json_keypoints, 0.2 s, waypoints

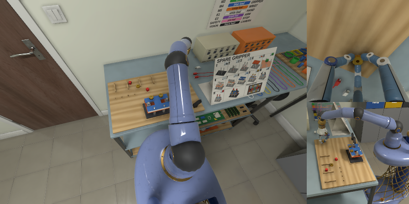R 634 -237 31, 0 0 -100, 100 0 0, 19, tips 0 -17 146, 15 8 146, -16 9 146. Base. Head -15 57. Camera 7 132 729, 52 -14 -84, -27 -96 0
{"arm": {"points": [633.3, -237.8, 150.7, 614.0, -237.3, 30.6, 653.1, -237.5, 30.7], "thumb": [0.0, -17.3, 146.1], "index": [14.6, 8.4, 146.3], "middle": [-16.0, 9.4, 146.4]}, "base": [0.0, 0.0, 0.000], "head": [-0.269, 0.999]}

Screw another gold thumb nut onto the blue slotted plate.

{"arm": {"points": [633.4, -237.8, 154.4, 621.4, -237.4, 34.3, 646.0, -237.5, 34.4], "thumb": [0.0, -5.1, 139.8], "index": [-1.7, -1.2, 137.0], "middle": [0.5, -0.4, 136.9]}}
